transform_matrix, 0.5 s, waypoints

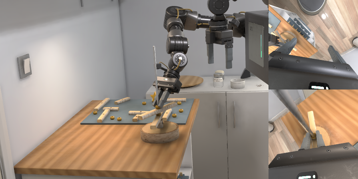R 566 105 139, 49 52 -70, 73 -69 0, 20. L 341 259 322, 0 0 -100, -34 94 -1, 110. Base. Camera 639 1719 611, 1 -97 -24, -100 1 -8
right matrix: 0.485 0.727 0.486 0.566 0.511 -0.686 0.517 0.105 0.710 -0.003 -0.705 0.139; gripper: 0.020
left matrix: -0.940 -0.342 0.003 0.341 -0.342 0.940 -0.004 0.259 -0.002 -0.005 -1.000 0.322; gripper: 0.110
base: 0.000 0.000 0.000

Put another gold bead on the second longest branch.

right matrix: 0.484 0.727 0.486 0.567 0.517 -0.686 0.511 0.105 0.706 0.004 -0.709 0.138; gripper: 0.039
left matrix: -0.940 -0.342 0.003 0.342 -0.342 0.940 -0.004 0.259 -0.001 -0.005 -1.000 0.322
